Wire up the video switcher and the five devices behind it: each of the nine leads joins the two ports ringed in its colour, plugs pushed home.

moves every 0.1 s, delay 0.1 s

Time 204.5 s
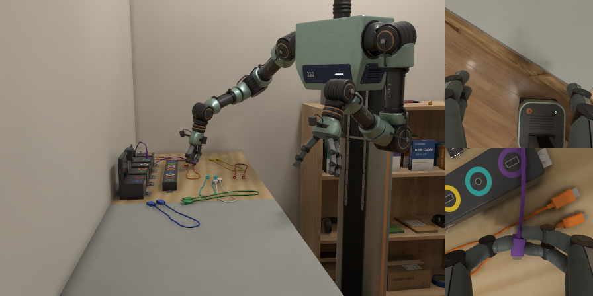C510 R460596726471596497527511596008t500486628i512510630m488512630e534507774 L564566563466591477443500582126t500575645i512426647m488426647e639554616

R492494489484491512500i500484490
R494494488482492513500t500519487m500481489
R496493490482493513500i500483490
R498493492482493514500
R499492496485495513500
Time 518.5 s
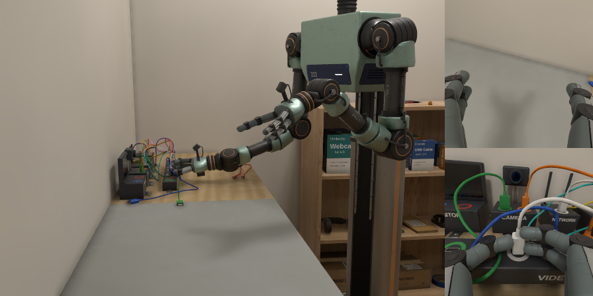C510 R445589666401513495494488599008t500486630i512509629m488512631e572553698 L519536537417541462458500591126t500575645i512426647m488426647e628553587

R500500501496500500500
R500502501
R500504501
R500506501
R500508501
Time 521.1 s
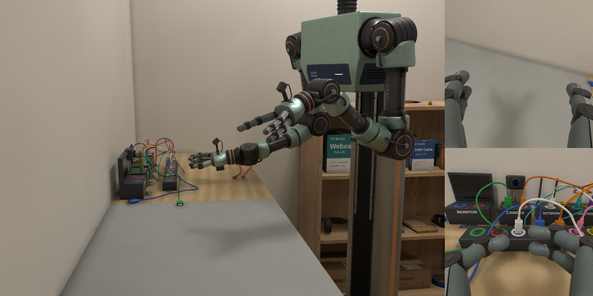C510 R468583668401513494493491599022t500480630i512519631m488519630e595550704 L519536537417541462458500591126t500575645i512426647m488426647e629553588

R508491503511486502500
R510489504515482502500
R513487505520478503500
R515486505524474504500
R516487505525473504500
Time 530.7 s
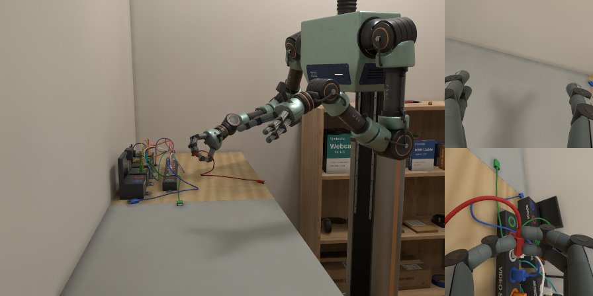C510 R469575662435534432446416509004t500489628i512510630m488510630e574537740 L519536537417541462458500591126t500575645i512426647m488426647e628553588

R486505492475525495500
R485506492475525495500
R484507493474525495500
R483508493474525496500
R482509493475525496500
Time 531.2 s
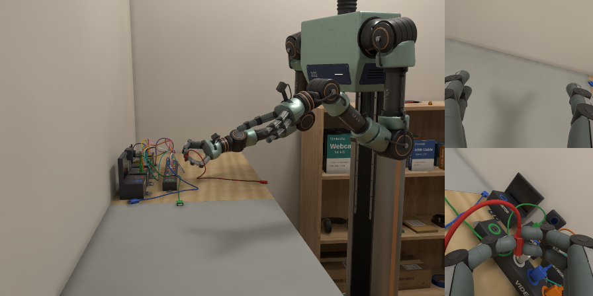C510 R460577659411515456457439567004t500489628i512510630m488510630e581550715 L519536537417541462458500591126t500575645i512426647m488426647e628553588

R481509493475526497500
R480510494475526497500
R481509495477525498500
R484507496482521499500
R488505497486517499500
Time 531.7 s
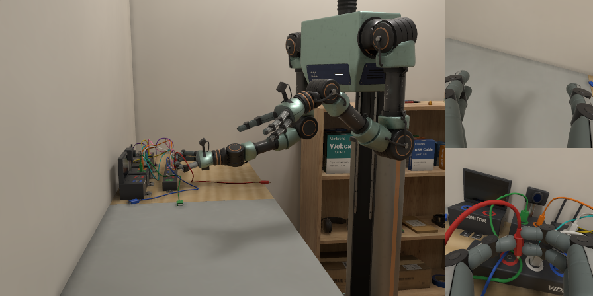C510 R449582657400508495493478597004t500489628i512510630m488510630e575554689 L519536537417541462458500591126t500575645i512426647m488426647e629553588

R492503498490512499500
R495501499494508500500
hold
hold
hold
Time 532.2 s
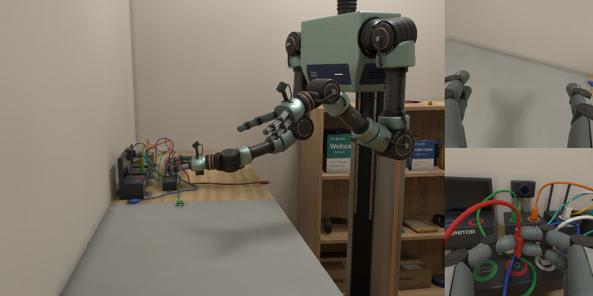C510 R445584656401509510509491599004t500489628i512510630m488510630e571553683 L519536537417541462458500591126t500575645i512426647m488426647e629553588

hold
hold
R500499501
hold
R500499501
hold
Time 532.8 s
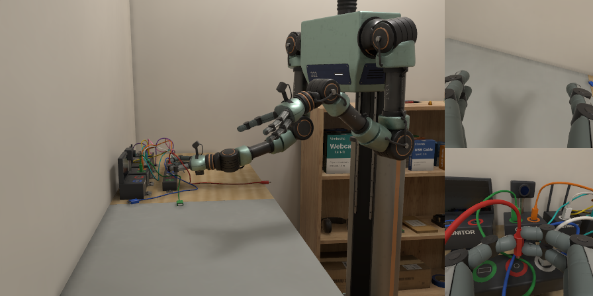C510 R445584656401509510509491599004t500489628i512510630m488510630e571553684 L519536537417541462458500591126t500575645i512426647m488426647e629553588

hold
R503500504499499499500
R505501507498498499500
R504504506
R503507502499499500500
R501507499
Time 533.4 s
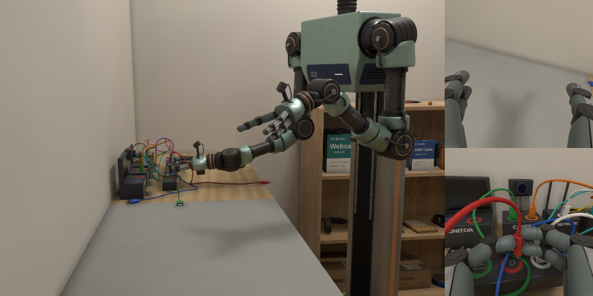C510 R446585658401510508507493599004t500489628i512510630m488510630e572553686 L519536537417541462458500591126t500575645i512426647m488426647e629553588

R500505498
R499502497
R499500496
R499499496
R499499497
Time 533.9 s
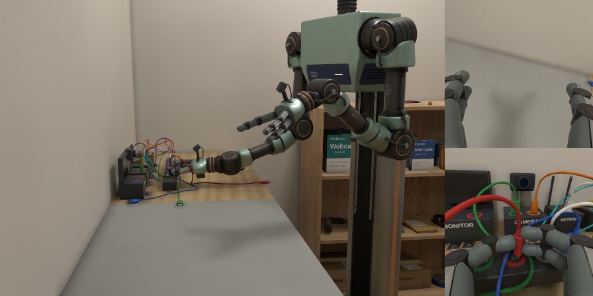C510 R446587657401510507507493600004t500489628i512510630m488510630e571553685 L519536537417541462458500591126t500575645i512426647m488426647e629553588

R499501498
R499502500
R500503501
R501503501
hold
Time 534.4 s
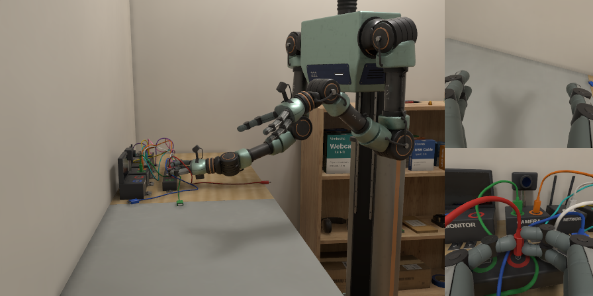C510 R445588656401510508507493600004t500489628i512510630m488510630e570553684 L519536537417541462458500591126t500575645i512426647m488426647e629553588

hold
hold
R501504501
R501505501
R501506501
R501507501500499500500
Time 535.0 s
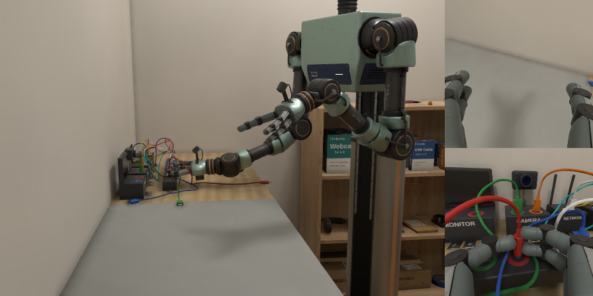C510 R445589656401509508507493599004t500489628i512510630m488510630e569553684 L519536537417541462458500591126t500575645i512426647m488426647e629553588

R501508501
R501510501
R501511501
R501508501
R501509501
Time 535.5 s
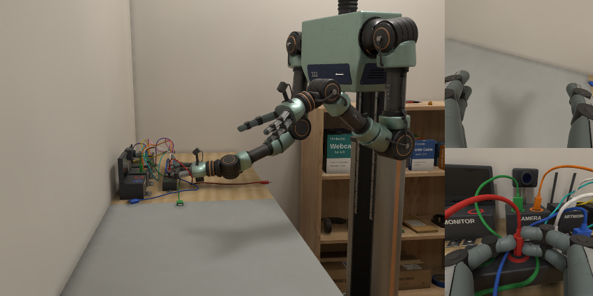C510 R445590656401509507506492600004t500489628i512510630m488510630e568553684 L519536536417541462458500591126t500575645i512426647m488426647e629553588

hold
hold
hold
R501504501
R501500501
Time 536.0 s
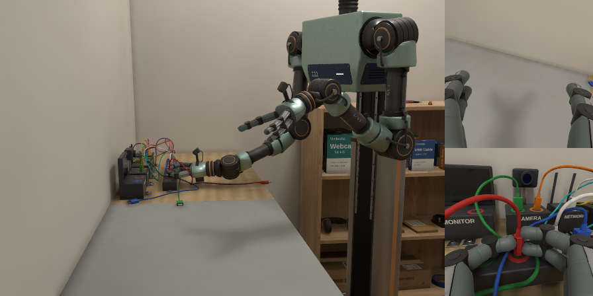C510 R445590656401509507506492600004t500489628i512510630m488510630e568553684 L519536536417541462458500591126t500575645i512426647m488426647e629553588

R501498501
hold
R501497501
hold
hold
R501498500m500482490
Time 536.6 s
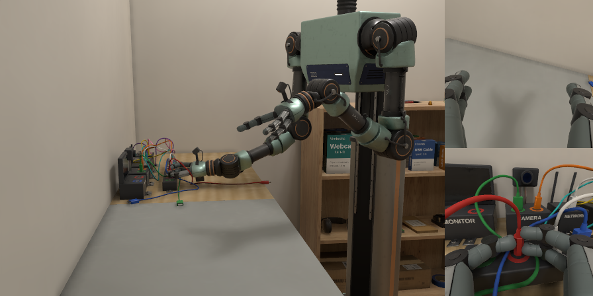C510 R445590656401510507506493600004t500489628i512509630m488510630e570553684 L519536537417541462458500591126t500575645i512426647m488426647e629553588

R501499500t500514491i500489494m500488493
Rt500503497i500499498m500498498
R502499500t500494501i500506501m500506500
R505498500t500493501i500508500m500507500
R510497500t500493501i500507501m500507500
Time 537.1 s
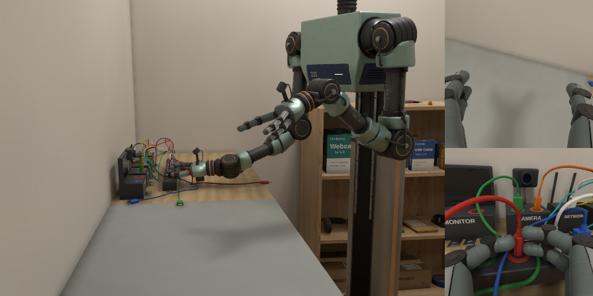C510 R446589656401509507506493600013t500484629i512514630m488514630e570553684 L519536537417541462458500591126t500575645i512426647m488426647e629553588

R516495500t500497501i500504501m500503501
R522492500i500501500
R529491506500495501500t500501500
R534491514500489501500
R535487526500484501500
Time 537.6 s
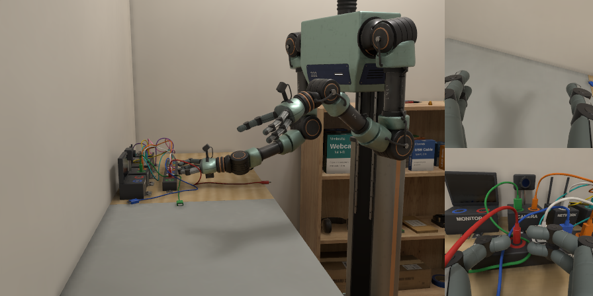C510 R458586658400509500499493600019t500482629i512517630m488518631e584553690 L519536536417541462458500591126t500575645i512426647m488426647e629553588

R533483531499482500500
R527483521498484500500
R520485507496488500500
R519486496494489498500
R523486492493486495500
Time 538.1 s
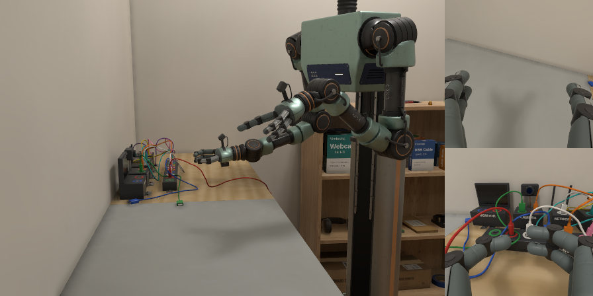C510 R472579665404510473473498596018t500482629i512517630m488518631e596548713 L519536537417541462458500591126t500575645i512426647m488426647e629553587

R525489490491483491500
R525492489491482488500
R520497488492484486500
R515500487495486485500
R513502486496488483500
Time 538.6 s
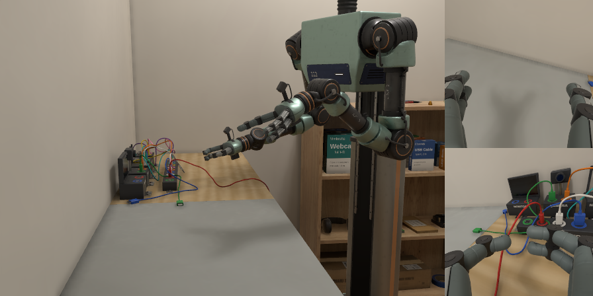C510 R483576658420523445449520584018t500482629i512517630m488518631e597542728 L519536537417541462458500591126t500575645i512426647m488426647e629553587

R513504486497489479500
R513504486498491478500
R511503488500494480500
R508502491501496483500
R506500494502497487500
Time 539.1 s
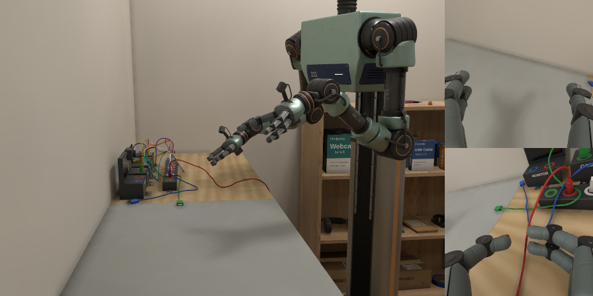C510 R489579651440547435449540576018t500482629i512517630m488518631e590541732 L519536537417541462458500591126t500575645i512426647m488426647e629553588

R505499496501499492500
hold
R501499500500500499500
hold
R501499500
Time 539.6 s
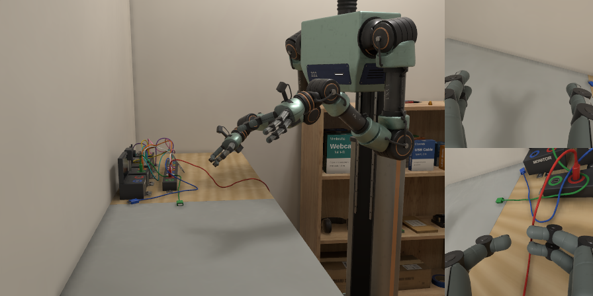C510 R490580650445552435451543576018t500482629i512517630m488518631e588541733 L519536537417541462458500591126t500575645i512426647m488426647e629553588

hold
hold
hold
hold
B500500501
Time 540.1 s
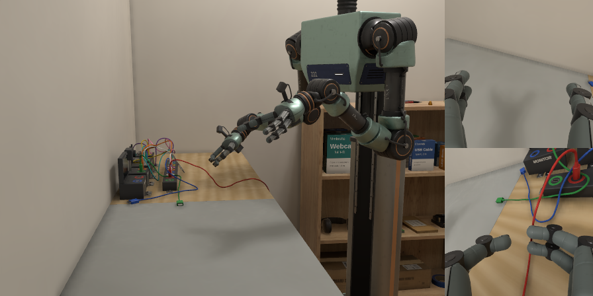C510 R491580650445552435451543576018t500482629i512517630m488518631e588541733 L519536537417541462458500591126t500575645i512426647m488426647e629553587

B499500510
B496501527
B494501544
B492502553
B493502552
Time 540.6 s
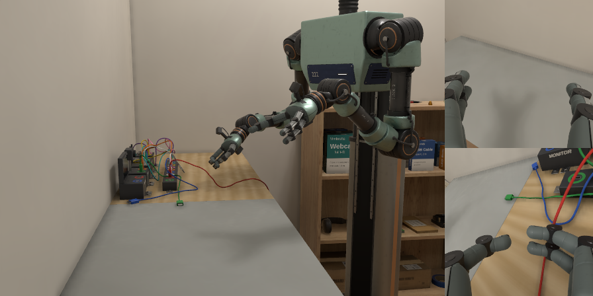C510 R493580637452552429443543570018t500482629i512517630m488518631e581541730 L533536527422541453449500586126t500575645i512426647m488426647e637553590

B494501540
B497500520
hold
hold
hold
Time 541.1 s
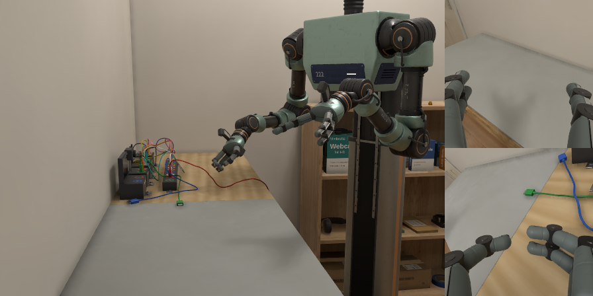C510 R495580629458552426438543566018t500482629i512517630m488518631e577541727 L544536522425541448443500582126t500575645i512426647m488426647e643553592

hold
hold
hold
hold
hold
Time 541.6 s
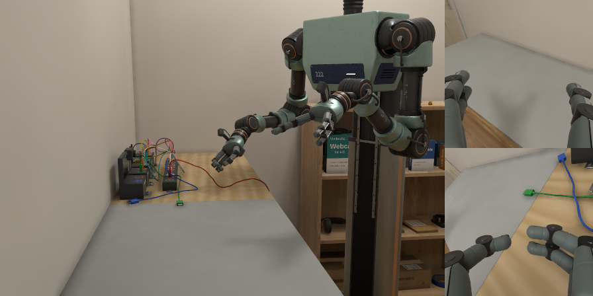C510 R495580628458552426438543566018t500482629i512517630m488518631e577541727 L544536522425541448443500582126t500575645i512426647m488426647e642553592

hold
hold
hold
hold
hold
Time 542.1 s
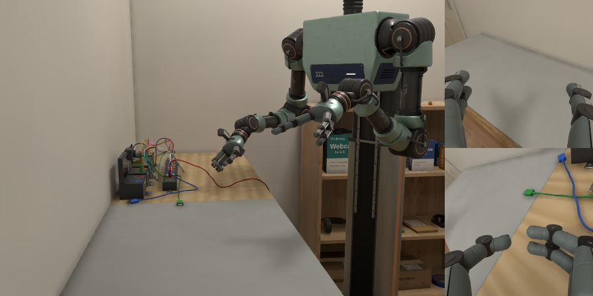C510 R495580628458552426438543566018t500482629i512517630m488518631e577541727 L544536522425541448443500582126t500575645i512426647m488426647e642553592

hold
hold
hold
hold
R502494502502498499500t500498500i500501500m500501499
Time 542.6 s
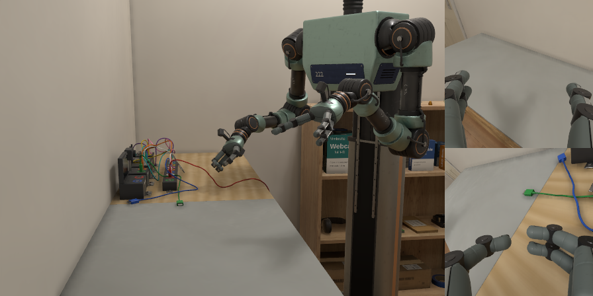C510 R495580628458552426438543566018t500482629i512517630m488518631e577541727 L544536522425541448443500582126t500575645i512426647m488426647e642553592

R503489505505496497500
R506482509509494495500m500501500
R509478512513493493500
R513474517518494490500
R518473522522497487500
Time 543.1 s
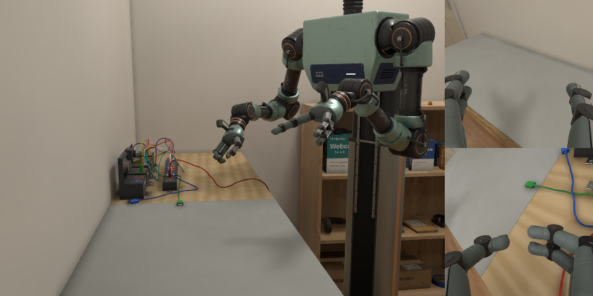C510 R499571634471570434436537567021t500480629i512518630m488519631e561533738 L544536522425541448443500582126t500575645i512426647m488426647e642553592

R523477525523501484500
R527485526522506482500
R533496528521510480500
R540507529521512478500
R545520529519515479500
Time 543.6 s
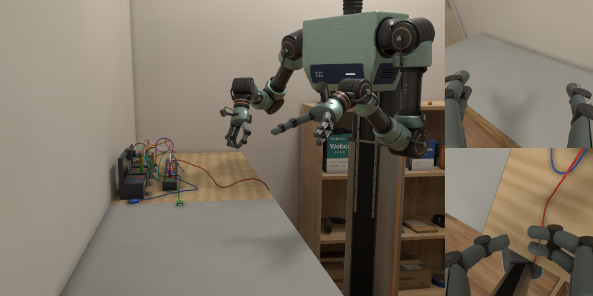C510 R515567649494595469456525586021t500480629i512518630m488519631e552532736 L544536522425541448443500582126t500575645i512426647m488426647e642553592

R548530527518518482500
R545538524516519486500
R541543520514520490500
R530542514511517495500
R519538510509513498500
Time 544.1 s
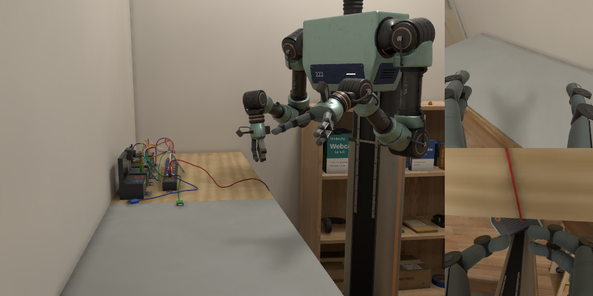C510 R536586661510599493492507599021t500480629i512518630m488519631e585544720 L544536522425541448442500582126t500575645i512426647m488426647e642553592

R511530506507508500500
R507521504505505501500
R503510502502503501500
hold
hold
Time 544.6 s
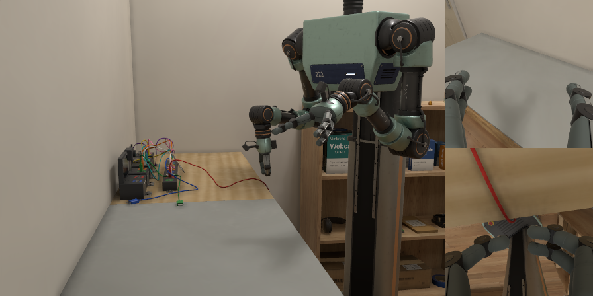C510 R539596663509600500501500600021t500480629i512518630m488519631e595545713 L544536522425541448442500582126t500575645i512426647m488426647e642553592

hold
hold
R501500499
hold
hold
R500499500
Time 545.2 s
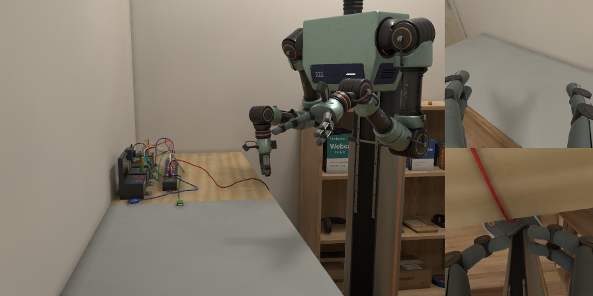C510 R539596663509600500501500600021t500480629i512518630m488519631e595545712 L544536522425541448443500582126t500575645i512426647m488426647e642553592

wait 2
R493496496500492502500
R485494492499483505500
R479495489499479507500
R479499490500481506500
R483505492500488504500
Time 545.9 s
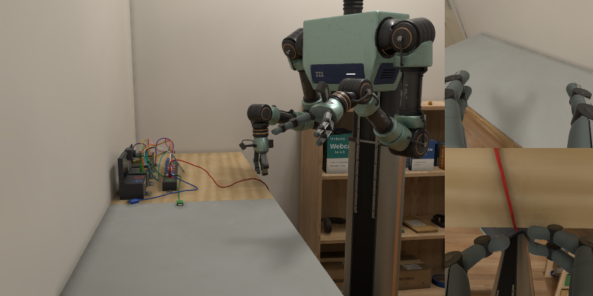C510 R532594659502600500478500598021t500480629i512518630m488519631e593548706 L544536522425541448442500582126t500575645i512426647m488426647e642553592

R489510496
R494512499
R498510500
R500506501
hold
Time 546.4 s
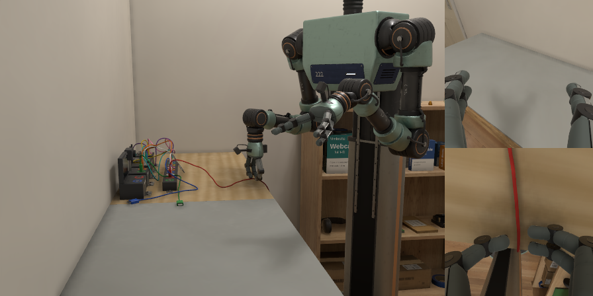C510 R527600658500600500471500596021t500480629i512518630m488519631e591549705 L544536522425541448443500582126t500575645i512426647m488426647e642553592

hold
R501499500
Rt500505500i500496500m500496500
R501500500t500506500i500495500m500495500
R501502500m500495500
Rt500503500i500495500m500495500
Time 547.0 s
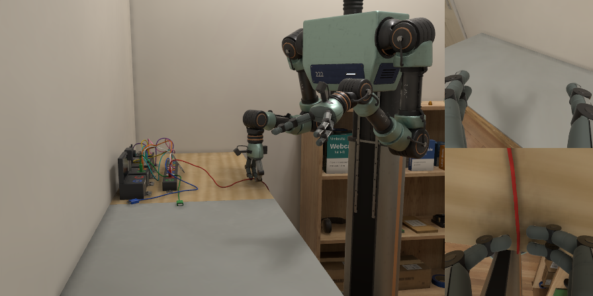C510 R527600658500600500471500596013t500485629i512515630m488515631e591549705 L544536522425541448443500582126t500575645i512426647m488426647e642553592

Rt500503500i500495500m500495500
Rt500503500i500495500m500495500
Rt500504500i500495500m500495500
Rt500504500i500495500m500495500
Rt500504500i500495500m500495500
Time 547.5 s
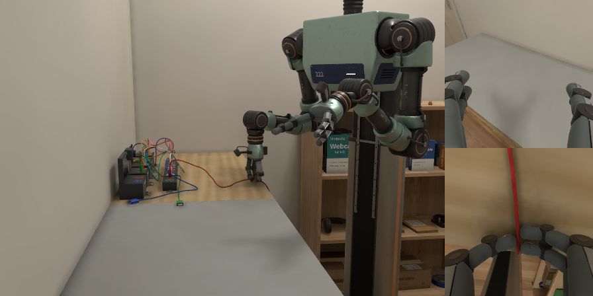C510 R527601658500600500471500596002t500489630i512508631m488508631e591548704 L544536522425541448443500582126t500575645i512426647m488426647e642553592

Rt500504500i500495500m500494500
Rt500505499i500494499m500494499
Rt500501499i500496499m500496499
Rt500505497i500496498m500496497
Rt500508495i500494496m500493496
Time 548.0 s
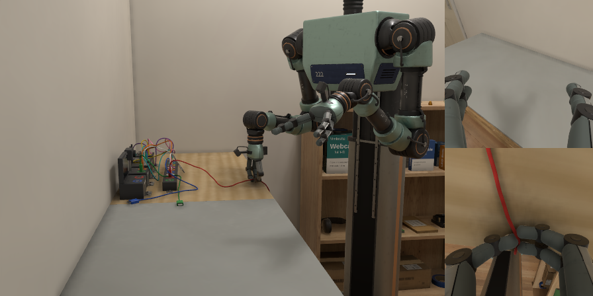C510 R527601658500600500471500596000t500490631i512505632m488505632e591548704 L544536522425541448443500582126t500575645i512426647m488426647e642553592

Rt500510494i500493495m500492495
Rt500509494i500493495
hold
hold
hold
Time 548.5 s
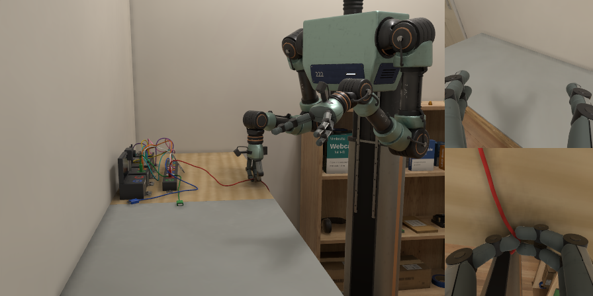C510 R527601658500600500471500596000t500493630i512504630m488504631e591548704 L544536522425541448443500582126t500575645i512426647m488426647e642553592

hold
hold
hold
hold
hold
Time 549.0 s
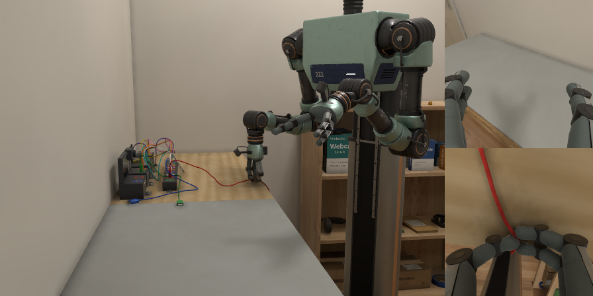C510 R527601658500600500471500596000t500493629i512503630m488503631e591548704 L544536522425541448443500582126t500575645i512426647m488426647e642553592

hold
hold
hold
hold
hold
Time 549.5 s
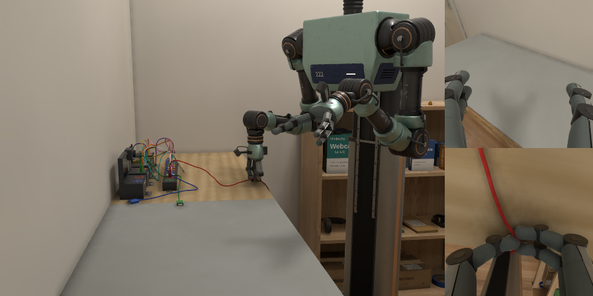C510 R527601658500600500471500596000t500493629i512503630m488503631e591548704 L544536522425541448443500582126t500575645i512426647m488426647e642553592

hold
hold
hold
hold
R500494501
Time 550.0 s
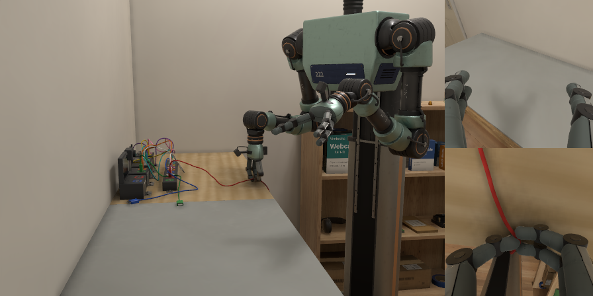C510 R527601658500600500471500596000t500493629i512503630m488503631e591548704 L544536522425541448443500582126t500575645i512426647m488426647e642553592

R499488501
R497482502500500499500
R496478503
R493471505500501497500
R491468506500501496500
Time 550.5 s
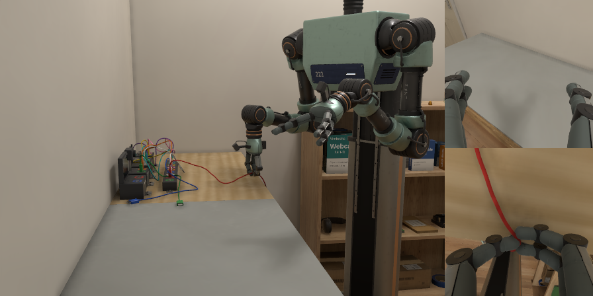C510 R526593658501600500471500596000t500493629i512503630m488503631e584549708 L544536522425541448443500582126t500575645i512426647m488426647e642553592

R487468509500503494500
R485470512500506493500
R482471514500508493500
R480474516500510493500
R478480518499512493500
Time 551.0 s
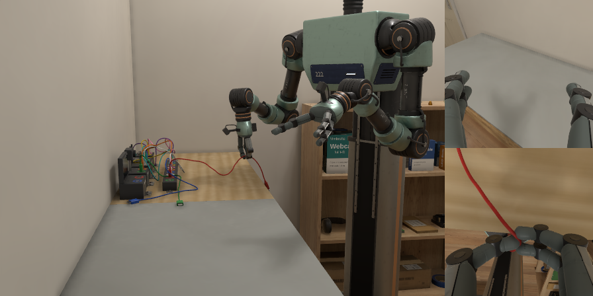C510 R518577664512599500481502598000t500493629i512503630m488503631e552538728 L544536522425541448443500582126t500575645i512426647m488426647e643553592

R478485519499514494500
R476490521499516495500
R475496523499516497500
R475502523500516499500
R476506522501515502500
